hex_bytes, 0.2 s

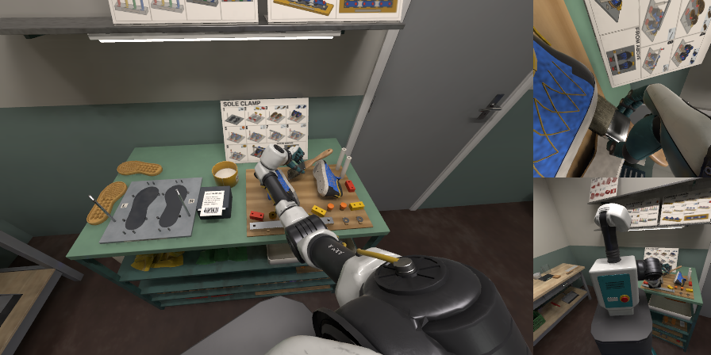R 154 582 643, 73 69 2, -2 0 100, 45, tips 16 16 124, 24 76 125, 7 76 126, -10 43 56, -22 41 51. Base. Head -30 45. Camera 670, 0 71 70, 100 0 0

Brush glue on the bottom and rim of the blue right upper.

85D7B97F8800800800B03800800800800800800800800800800800800800800800800800800800800
